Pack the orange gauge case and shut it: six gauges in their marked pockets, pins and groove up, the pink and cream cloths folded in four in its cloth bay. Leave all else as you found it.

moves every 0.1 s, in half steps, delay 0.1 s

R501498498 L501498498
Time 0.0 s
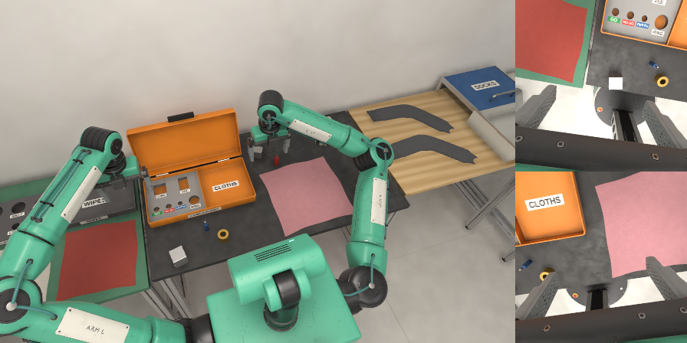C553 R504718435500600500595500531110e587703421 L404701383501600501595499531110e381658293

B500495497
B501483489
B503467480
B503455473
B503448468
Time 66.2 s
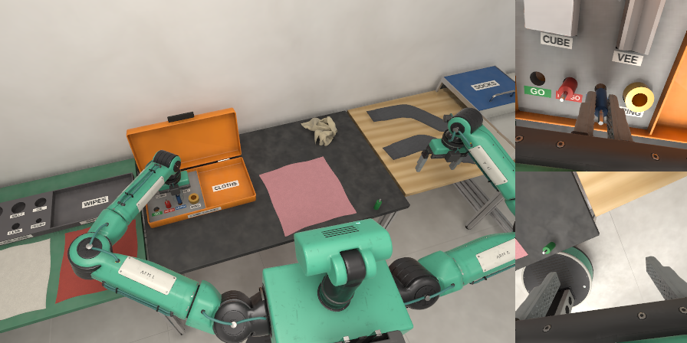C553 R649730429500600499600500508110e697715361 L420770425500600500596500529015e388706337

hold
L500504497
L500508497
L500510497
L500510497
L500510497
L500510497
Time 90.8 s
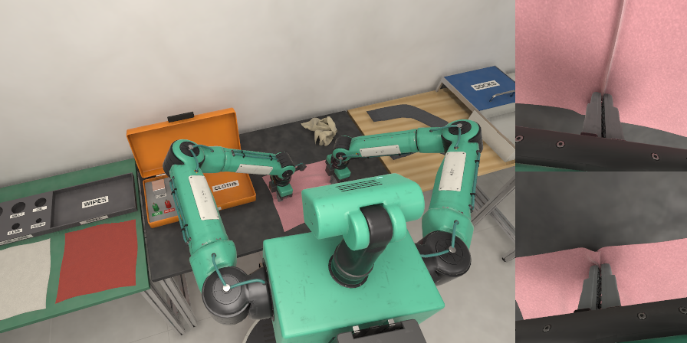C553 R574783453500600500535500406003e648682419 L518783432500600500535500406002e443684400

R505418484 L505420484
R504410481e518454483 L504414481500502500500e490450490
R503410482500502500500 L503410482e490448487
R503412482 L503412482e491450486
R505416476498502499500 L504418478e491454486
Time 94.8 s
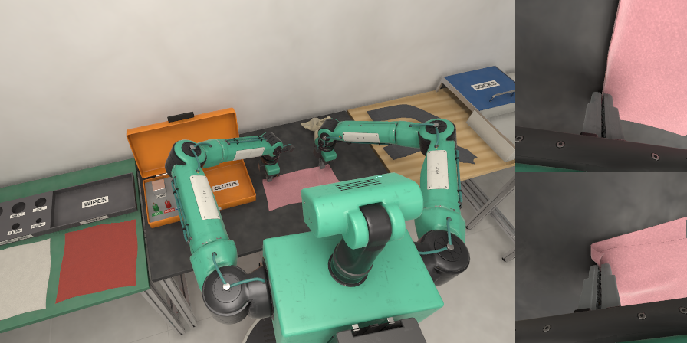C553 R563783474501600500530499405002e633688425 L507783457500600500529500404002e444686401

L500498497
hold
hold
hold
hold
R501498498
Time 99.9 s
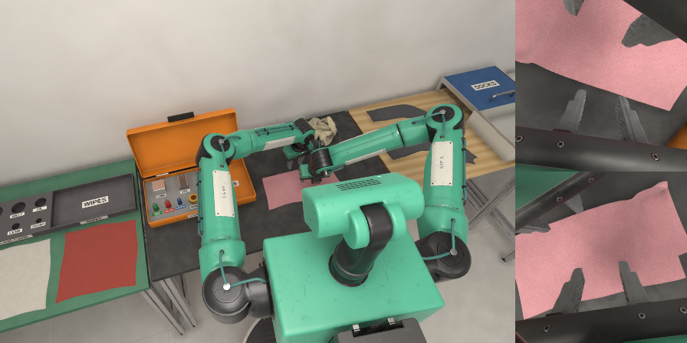C553 R544769444490593535597501526045e630672424 L536770465497600507406499467046e467686406

hold
R500498497
hold
hold
hold
R499526492 L499522492
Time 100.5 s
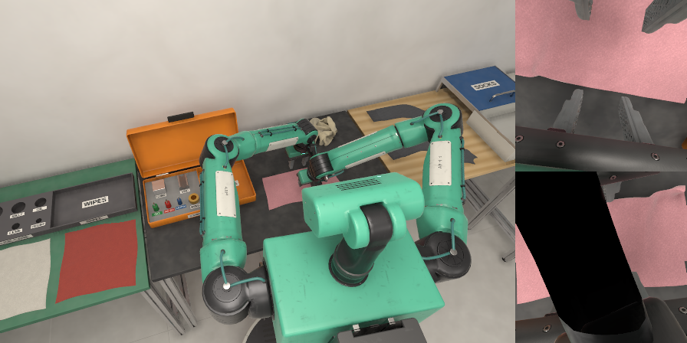C553 R543770443489593536596500529045e630672424 L536770465497600508405500470046e467686406

R498554486502498501500 L500546487e506528502
R497560488 L500556490
R498550493 L501548496
R499538494 L499534494
R500524497 L498522496
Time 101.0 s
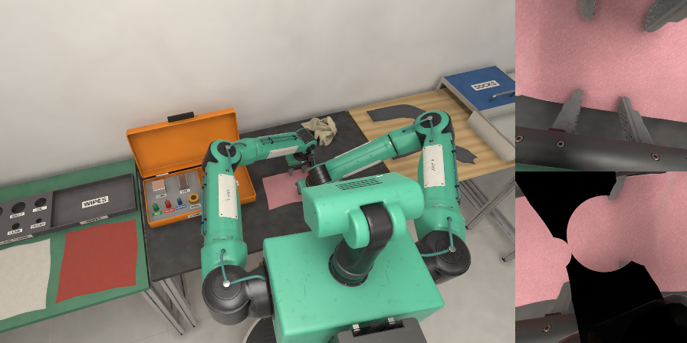C553 R543783441488593536595500530045e627682426 L537783463497600508405500470046e469693406

R500510497 L498510499
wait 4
L500504497
L500506497
hold
hold
hold
R498506499498500499492 L498506499500500500492
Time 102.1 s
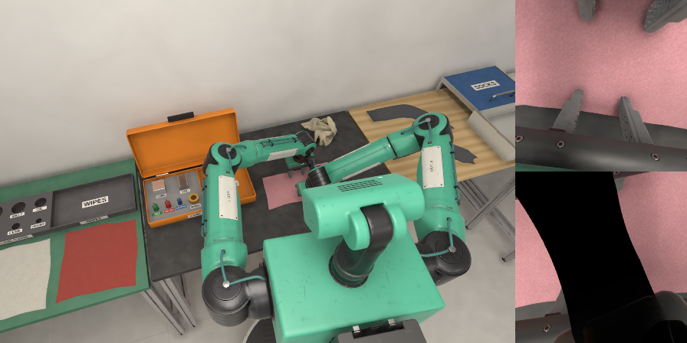C553 R543784441488592536595500530045e627683426 L537784463497600509405500470046e469695406

R498506499498502499490 L497506500500500500490
R499506502500502500490 L497506500500500500492
R499506502500500500490 L497506500500500500490
R499506502498500499490 L496506502500500500492
R499506502498500499490 L496506502500500500490
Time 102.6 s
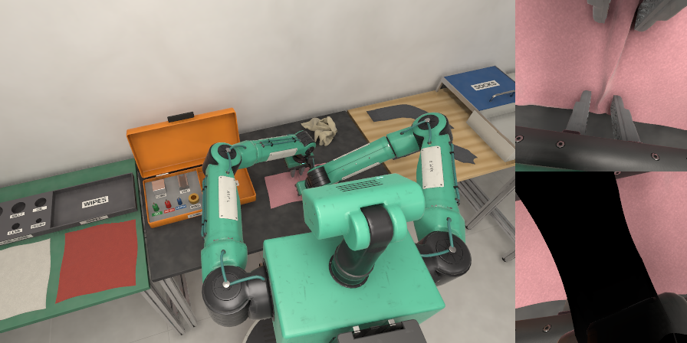C553 R543784441489593536596500529022e627683426 L537784464498600509405501470023e469695406

R500506503 L496506502
R500506503500500500492 L496506502500500500492
hold
L498506503
R499506502 Le507500500
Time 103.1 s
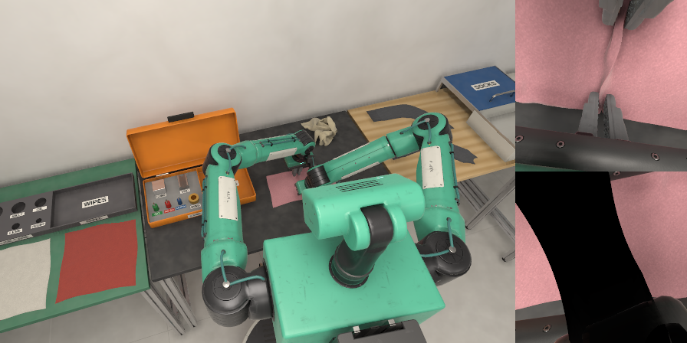C553 R543784442489592536596500530009e627683426 L536784464498600508405501470008e469695406

R500506503e492498501 L496506502
Re492498501 L496506502
R500506500
L497506500502500501495
hold
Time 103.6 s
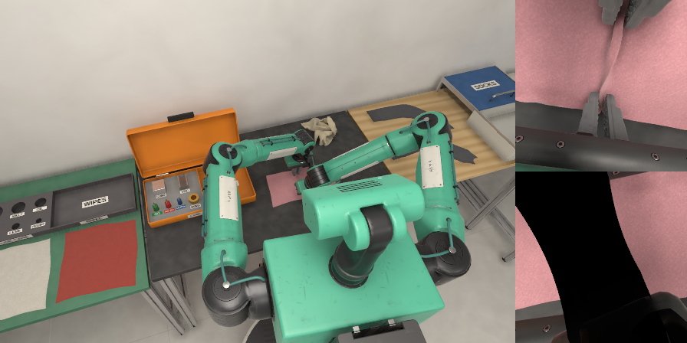C553 R542784442489592536596500530009e626682426 L536784465498600509405501470004e469694406

hold
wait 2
R498476499 L496476499
R497442498 L494444498503500502500
R495418496500500500495 L492420497506500502500
R495410494 L492410494506500502500e487444498
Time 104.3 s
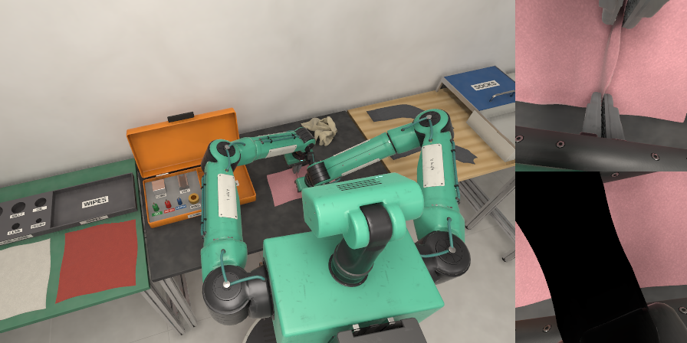C553 R542774443489593536596500529002e628675425 L535774465497599511404500470002e466688406

R495408494 L492408494506500502500e488444496
R492410497 L491410498504500501500e489448494
R484416505 L482414504503500502500e486454492
R473420513 L472420511503500502500e483456490
R452436524 L452438524e474476491
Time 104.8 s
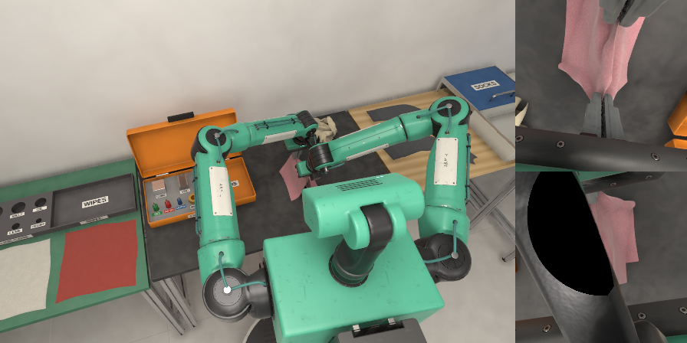C553 R538750444489593536596500529002e629661421 L531750466495599516404500470002e461672404

R437458535 L437456535e469492492
R426472542 L425472544e469500492
R422480542 L423480543
R424490528 L425490527
R426498512 L426498512
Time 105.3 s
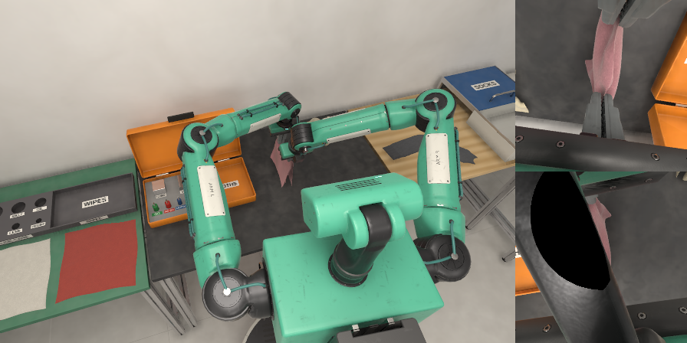C553 R521743454489593536596500529002e612659424 L514743476495599515404500470002e451671401

R428508496 L428508496e452506484
R431516486 L432516484e450506483
R436522479 L436522479e450508480
R438524479 L437524478e452514481
R443526480 L442524481e458516483
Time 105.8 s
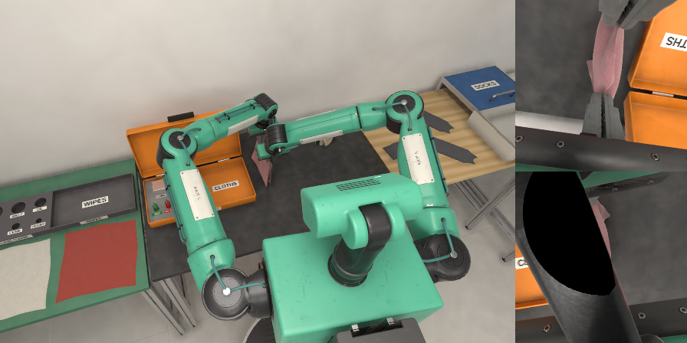C553 R500747451489593536596500529002e593664425 L493748473495599516404500471002e437672395

R447526481 L446526482e462512481
R449528482 L450530480
R450528483 L450528480
R452528481e443524493 L450528480
R452528481 L449530482
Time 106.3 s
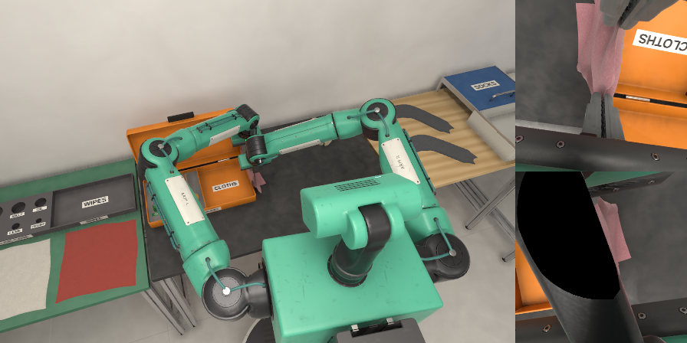C553 R487755447489593536596500529002e578670424 L480755469495599516404500470002e425675390

R452530481 L450528483
R450530483 L450528483
R453524483 L453526483e475514484
R456522482 L456524482e476510482
R458522483 L458520483e478512483
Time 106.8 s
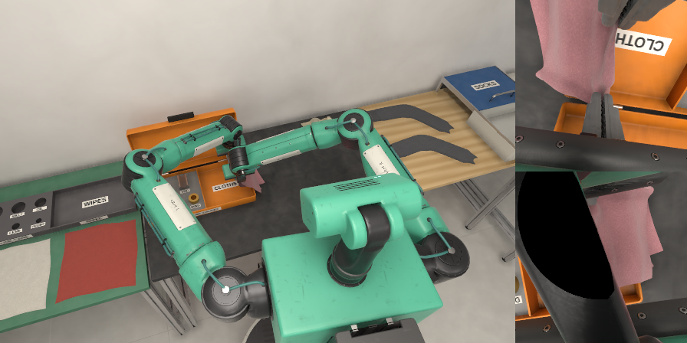C553 R471764442489593536596500529002e564677421 L465764465495599516404500470002e416679383

R458522483 L458522483e478516483
R455520484 L456520485e476514479
R455522484 L455520484e477514481
R458520483 L455522484e480514483
R459520485 L458522483
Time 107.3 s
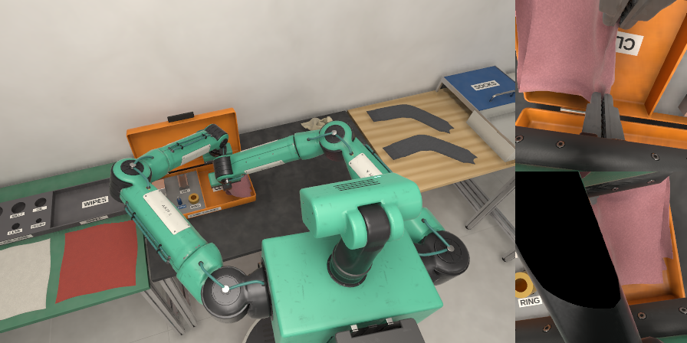C553 R459770438489593536596500529002e552684415 L452770461495599516404500470002e409681377

R465522487e464546481 L464522485
R470524487e473554483 L471522489
R479522492e476546485 L479522492
R483522492e478530483 L483522492
R491512496e484516488 L491512496
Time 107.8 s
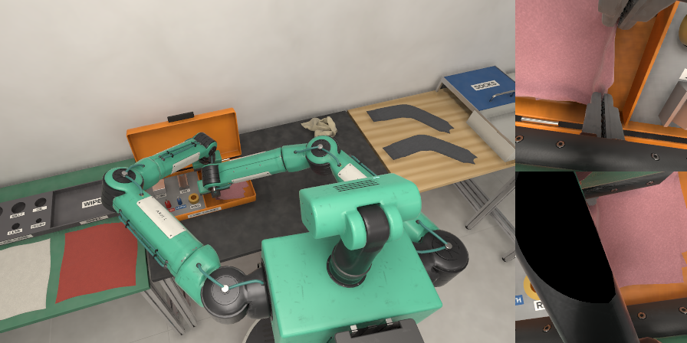C553 R451776436489593536596500529002e544694410 L444777458495599516405500470002e406685374

L498504496
hold
hold
R502498497
hold
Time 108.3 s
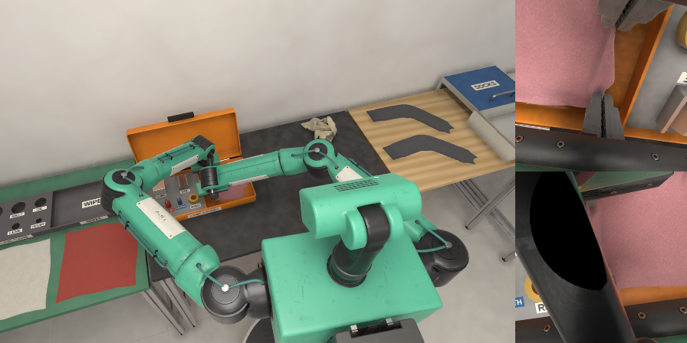C553 R450778435489593536596500529002e544695410 L443778458495599516404500470002e406685374

L503496500
hold
hold
L503498500
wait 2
R503498500500500500516 L502498497500500500516
hold
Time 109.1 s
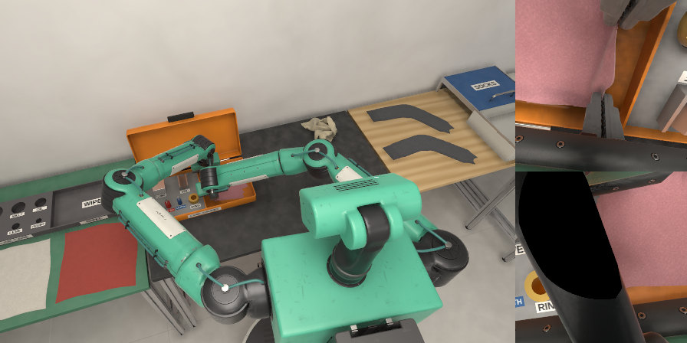C553 R450778435489593536596500530003e544695410 L443778458495599516405500470004e406685374

hold
hold
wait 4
R506496499
hold
hold
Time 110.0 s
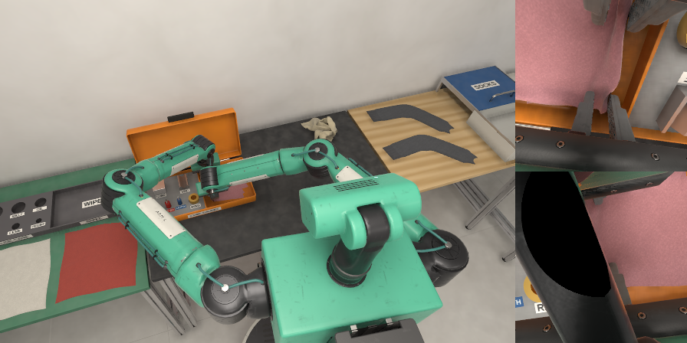C553 R451777436489593536596500529018e544694410 L443778458495599516405500470018e406685374

hold
R501466498 L503464500
R501432498 L503430500
R504406498 L502406497e494460488
R504402498 L502402497e495454486
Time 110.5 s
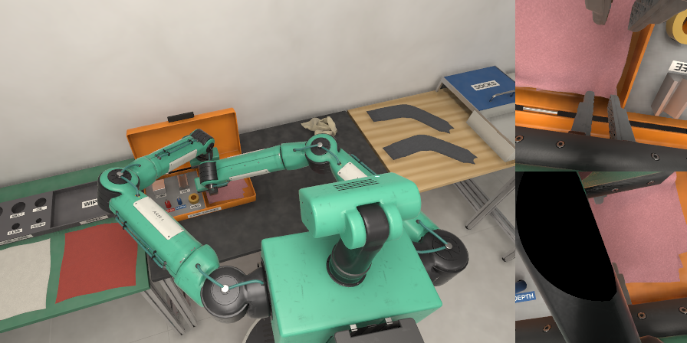C553 R451762436489593536596500530018e546687412 L443763458495599516404500470018e404680372

R504418498 L503418500
R503444500 L503444500
R503470500 L501470498
hold
R501498498 L501498498
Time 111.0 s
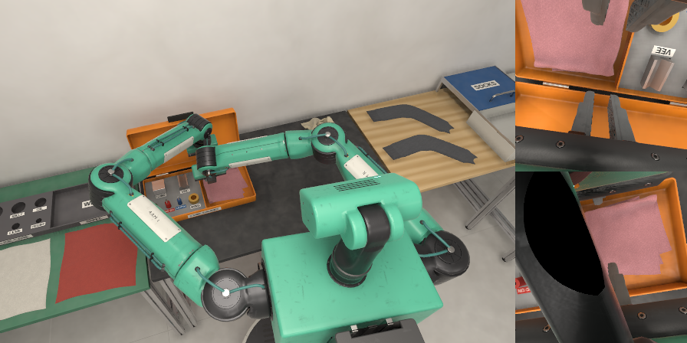C553 R451752436489593536596500529018e548679412 L443753458495599516404500470018e403674369

hold
R508498499
R538498506502504501500
R574496515504508501500 L505496496500496500500
R605496523506512499500 L521490488498478493500
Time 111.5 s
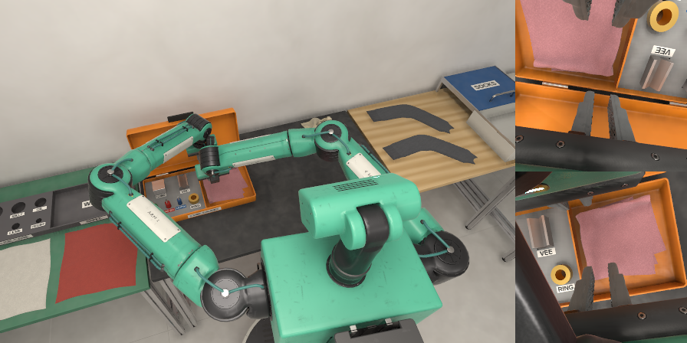C553 R458752438490592538596500527018e554677416 L443753458495599516405500469018e403674370

R623496526506514499500 L537484480494462488500
R630498529506516499500 L542480477492452484500e506492505
R631498532506516499500 L545478476490448483500e506490505
R629502538507516500500 L546480475490448483500e505494504
R625508543507516500518 L545482473492450484500e502498501
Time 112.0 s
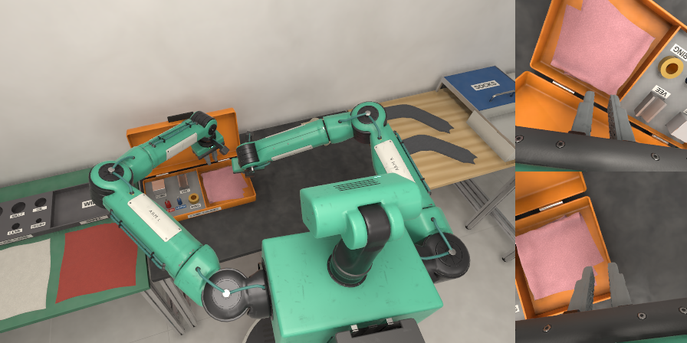C553 R492752447495589545599499513018e582669425 L454748452504600508428509432018e404672370

R625514550506516499500 L545480473492448484500e500500500
R618516555506516499500 L545478476490448483500e502496501
R613522562506516499500 L545480476492448481500e502496501
R609526568507514500500 L545480476492450481500e498496496
R601530575507514500500 L544480478490450483500
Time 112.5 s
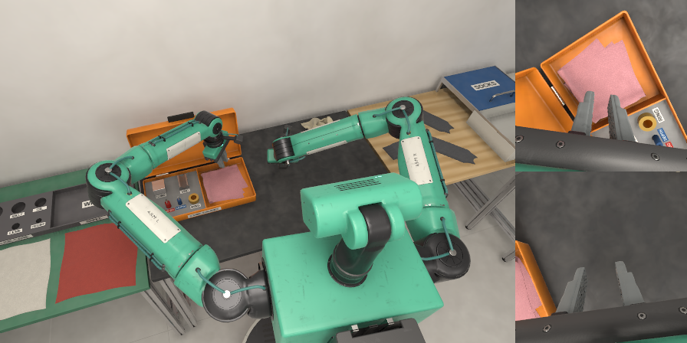C553 R524758463502587550600499498036e607670427 L466743446518598505471511405018e403670368

R596536579506516499500 L546480479492450484500
R592540584506516499500 L546480479492448484500
R590540584507516500500 L544480478490450483528e496490492
R585540583507514500500 L541480478492452484500
R576536576507514500500 L536482482494458485500
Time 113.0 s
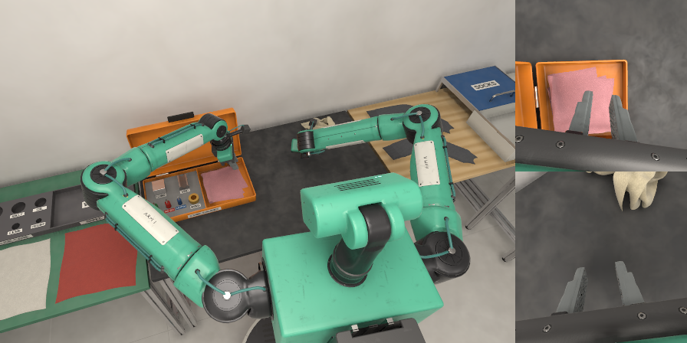C553 R551770489510583554598499483036e620678427 L479738440531595510523502403046e402667366

R560528560506510499500 L523490489496474489500
R539516539504506501500 L508496496
R520506517 L501498498500500500500
R508500503
hold
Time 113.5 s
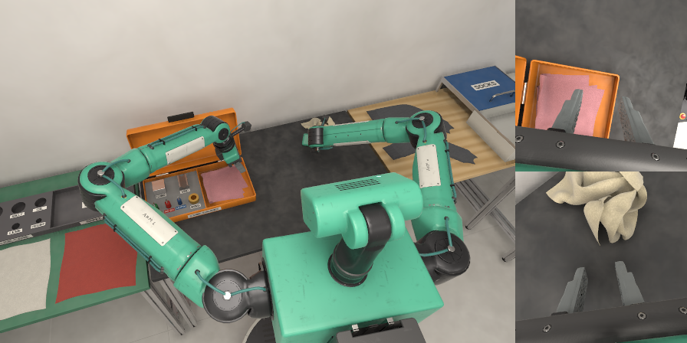C553 R558774496512582556598500479036e623682427 L481737439533594511530500405046e401667365

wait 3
R498498499
hold
R500498497
hold
hold
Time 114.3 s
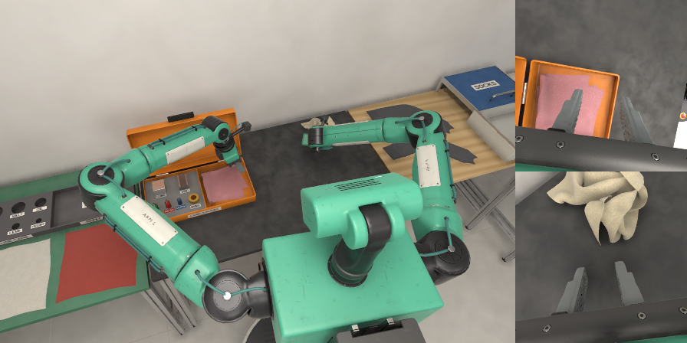C553 R558774496512582556598500479036e623682427 L481737439533594510530500405046e401667365

R501514516500506500488
R502530534500512500500
R503534540500512500500 L501498498
R505526536502510501500
R506516529502506501500
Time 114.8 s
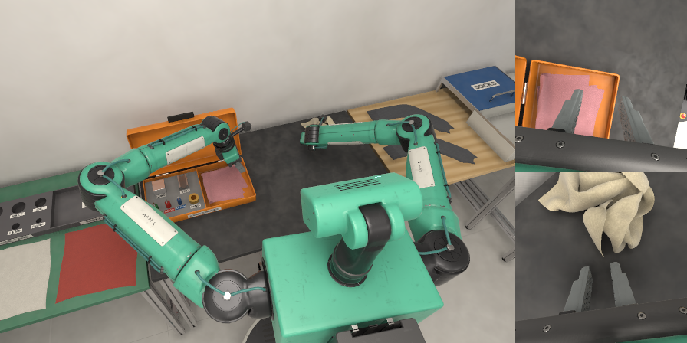C553 R558781504517582554596500470024e617689429 L481737439533594510530500405046e402667365

R508504526
R509500524
R511500526
R511500526
R509500522
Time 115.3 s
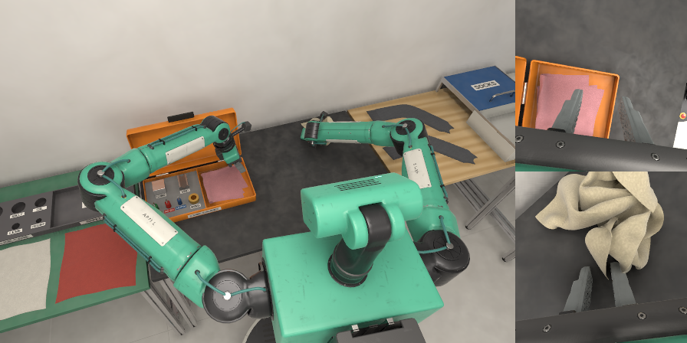C553 R561782513517582554595500469024e614692429 L481737439533594510530500405046e401667365

R506500512
hold
hold
R502496497500500500476
hold
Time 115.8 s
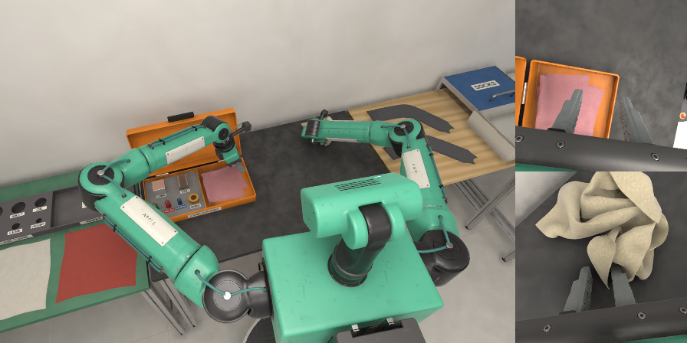C553 R561782514517582554595500470012e614692429 L481737439533594510530500405046e401667365

R501498498
hold
hold
hold
R505464504497502500500 L527504500505492486500
R510426507493504502500 L555510503512484474500e493524500
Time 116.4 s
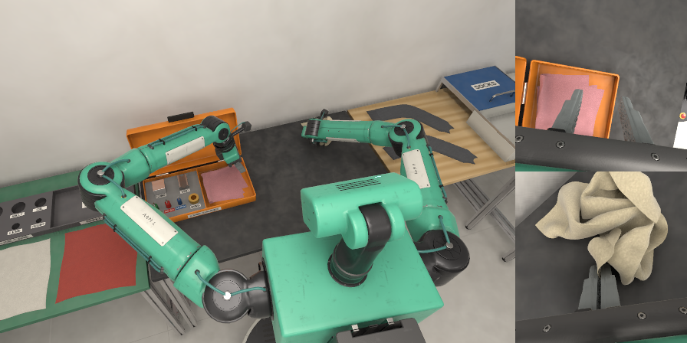C553 R562780514518582554595500469002e614691429 L483737440536592513532500405046e401668365

R510392503488506506500 L570512502515480466500e493526500
R510376493486506505500 L575510503517478463500e493530500
R507368480486506505500 L565508503515482466500e498532506
R503370470485506506500 L548504503511486476500
R505368464485506506500 L527502500506492485500
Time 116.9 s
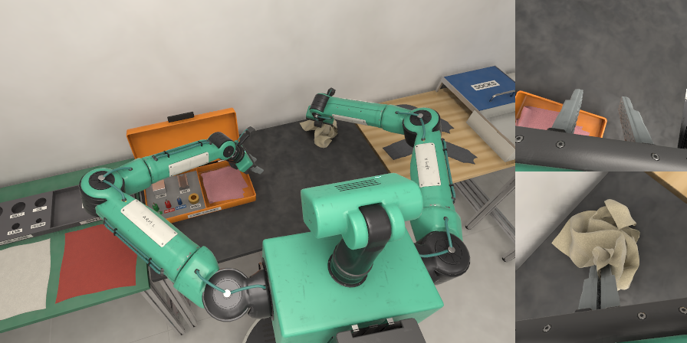C553 R563751512516588544593501464002e622674426 L499740441556577530547501412046e400674365

R507370458485508506500e518438483
R512372454486508505500e517438480
R515376449485506504500e518444479
R519376444484506505500e521448478
R521378441485508506500e523450475
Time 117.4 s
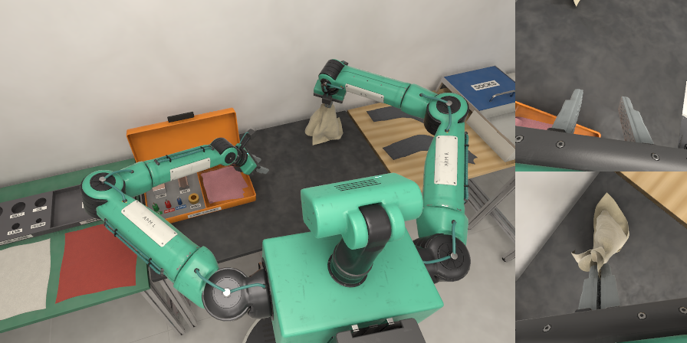C553 R566716500513594531591501459002e630657420 L501740441559574533549500413046e399675365

R522386444486508505500e518456476
R521394448486506505500e511460478
R515418459489506504500
R511444471492504501500
R506470485
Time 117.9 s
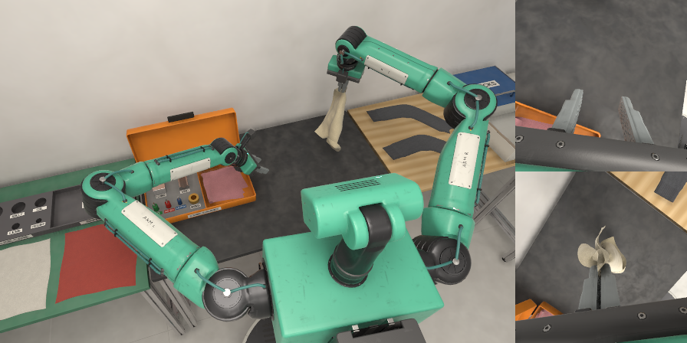C553 R571690488510598520589501454002e634647414 L501740441559574533549500413046e399675365

R502490494
hold
hold
hold
hold
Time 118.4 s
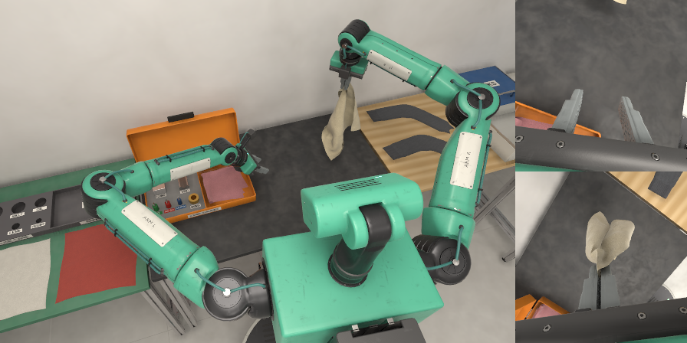C553 R571687487510598518589500454002e634646414 L501740441559574533549500413046e400675365

hold
R502498497
hold
hold
hold
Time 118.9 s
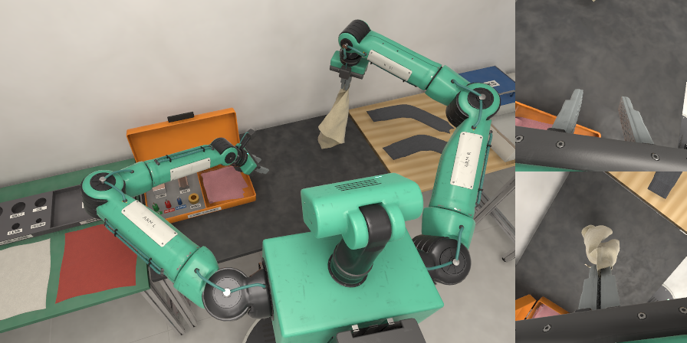C553 R571687486510598518589500454002e634646414 L501740441559574533549500413046e400675365

hold
hold
hold
hold
hold
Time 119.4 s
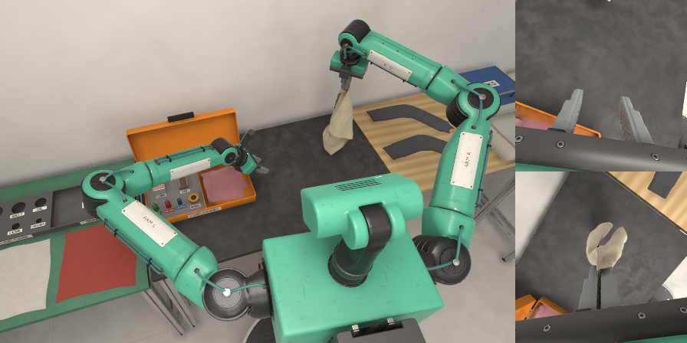C553 R571687486510598518589500454002e634646414 L501740441559574533549500413046e400675365

hold
hold
hold
hold
hold
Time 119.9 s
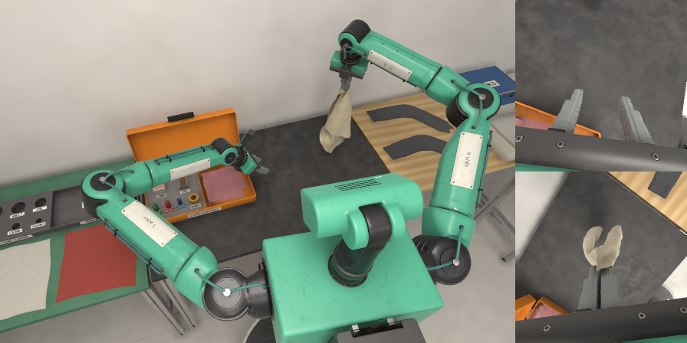C553 R571687486510598518589500454002e634646414 L501740441559574533549500413046e400675365

hold
hold
hold
hold
hold
